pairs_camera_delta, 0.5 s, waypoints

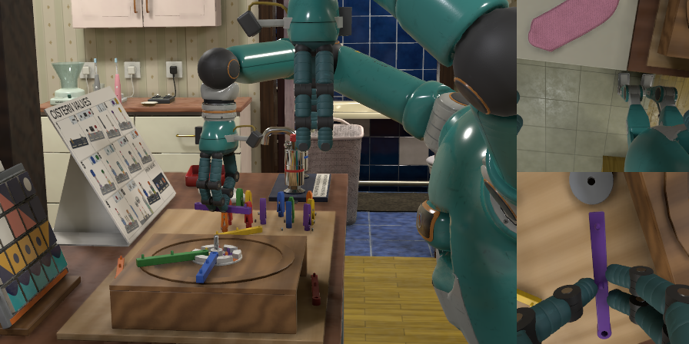R -67 53 1456, 1 99 16, -44 15 -88, 6, tips 0 -13 145, 12 10 146, -12 10 146. L 62 -52 935, 2 98 21, 5 -21 98, 126, tips 0 75 145, 12 -74 147, -12 -74 147. Base. Camera 466, -2 -98 -20

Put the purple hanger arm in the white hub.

R: position x=+40 y=+14 z=-120 rotation rx=-0.9 ry=-32.0 rz=-7.6 grip=-6 thumb thumb_x=+0 thumb_y=+12 thumb_z=-5 index index_x=+0 index_y=-9 index_z=-4 middle middle_x=+0 middle_y=-9 middle_z=-4 | L: position x=+0 y=+1 z=-1 | base forward=+0 left=+0 turn_left=+0.0
